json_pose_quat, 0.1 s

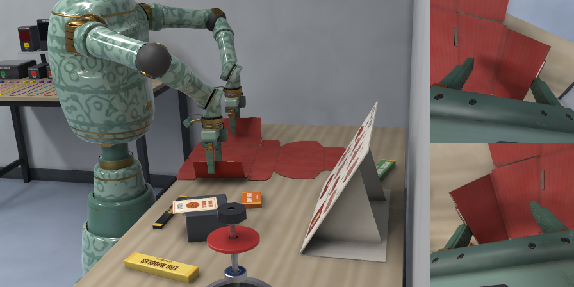R 416 -188 56, 1 -5 -100, -1 100 -5, 96. L 403 226 57, 0 7 -100, -3 100 7, 96. Base. Camera 831 -1851 686, -23 92 -31, 97 22 -7
{"right": {"position": [0.416, -0.188, 0.056], "rotation": [0.006, -0.006, 1.000, -0.027], "gripper": 0.096}, "left": {"position": [0.403, 0.226, 0.057], "rotation": [0.003, -0.015, 0.999, 0.037], "gripper": 0.096}, "base": [0.000, 0.000, 0.000]}

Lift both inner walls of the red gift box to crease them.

{"right": {"position": [0.414, -0.193, 0.051], "rotation": [0.002, -0.005, 1.000, -0.016]}, "left": {"position": [0.401, 0.231, 0.052], "rotation": [0.002, -0.015, 1.000, 0.023]}}
